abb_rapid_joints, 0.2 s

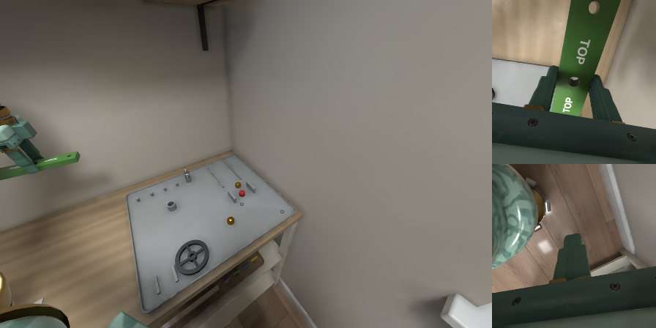R joints -8 14 -26 44 -1 -20 -2, 151 -289 466, 19 -5 -98, 66 -73 17, 0. L joints 72 97 -52 69 136 -132 -20, 282 709 1128, -1 0 -100, 65 76 0, 40. Torso joints 364. Base. Head 20 38. Camera 138 30 1414, 74 27 -61, 34 -94 0
T_ROB_R: MoveAbsJ [-7.8,13.6,-26.1,44.0,-1.4,-20.1,-2.5], vmax, fine, tool0;
T_ROB_R: g_MoveTo 0.0;
T_ROB_L: MoveAbsJ [72.0,97.3,-52.5,69.1,135.8,-131.6,-19.6], vmax, fine, tool0;
T_ROB_L: g_MoveTo 39.8;
Set_torso [364.5];
Set_base [0.0,0.0,0.0];
Set_head [20.0,37.9];

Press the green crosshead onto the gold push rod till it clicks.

T_ROB_R: MoveAbsJ [-7.9,13.6,-26.0,44.0,-1.5,-20.0,-2.5], vmax, fine, tool0;
T_ROB_L: MoveAbsJ [72.0,97.6,-52.4,69.4,136.0,-131.7,-19.5], vmax, fine, tool0;
T_ROB_L: g_MoveTo 29.7;
Set_base [-29.5,22.6,0.9];
